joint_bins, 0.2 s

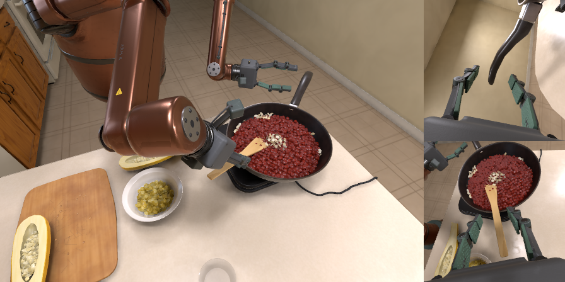R joints 112 22 136 81 85 97 40, 665 -373 1122, 18 58 -79, 94 -34 -4, 64. L joints 109 14 -129 93 -155 91 -125, 727 75 1071, 98 19 0, 0 2 -100, 76. Torso joints 463. Camera 760 -699 1548, -27 60 -75, 92 40 -1

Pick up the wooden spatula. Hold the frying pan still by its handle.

128 128 128 128 128 128 128 118 128 128 128 127 127 127 128 141 128
